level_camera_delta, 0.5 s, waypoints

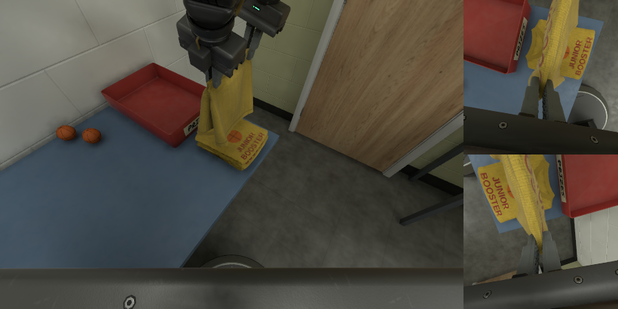R 41 242 496, -21 97 12, -80 -24 55, 7. L -40 241 375, -7 93 35, 82 25 -51, 7. Base. Head 0 54. Camera 1358, 0 81 58, 100 0 0

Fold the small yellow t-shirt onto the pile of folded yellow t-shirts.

R464507530500499500498 L463507529500499500497 B500500500 E500500
